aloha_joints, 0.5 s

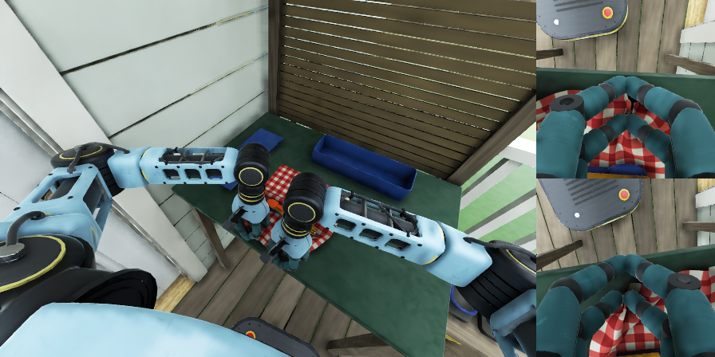R joints 66 10 -84 105 75 -93 24, 303 64 856, -15 6 -99, 35 94 0, 0, tips 19 -5 131, 19 5 133, -19 5 132, -19 -10 132. L joints 60 54 -75 126 78 -97 -30, 336 173 857, -15 3 -99, 17 99 0, 0, tips 19 5 131, 19 -5 133, -19 -4 129, -19 6 129. Torso joints 669. Base. Head 23 50. Camera 125 31 1365, 59 25 -76, 39 -92 0
[1.050, 0.937, -1.306, 2.192, 1.364, -1.690, -0.522, 0.00, 0.019, 0.005, 0.131, 0.019, -0.005, 0.133, -0.019, -0.004, 0.129, -0.019, 0.006, 0.129, 1.148, 0.167, -1.472, 1.836, 1.314, -1.631, 0.426, 0.00, 0.019, -0.005, 0.131, 0.019, 0.005, 0.133, -0.019, 0.005, 0.132, -0.019, -0.010, 0.132, 0.669, 0.000, 0.000, 0.000, 0.399, 0.868]

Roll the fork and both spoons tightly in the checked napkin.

[1.049, 0.961, -1.306, 2.212, 1.351, -1.679, -0.583, 0.13, 0.019, 0.017, 0.131, 0.019, -0.018, 0.131, -0.019, -0.018, 0.131, -0.019, 0.018, 0.131, 1.148, 0.168, -1.472, 1.836, 1.314, -1.631, 0.426, 0.00, 0.019, 0.018, 0.118, 0.019, -0.030, 0.108, -0.019, -0.029, 0.109, -0.019, 0.025, 0.110, 0.669, 0.000, 0.000, 0.000, 0.397, 0.869]
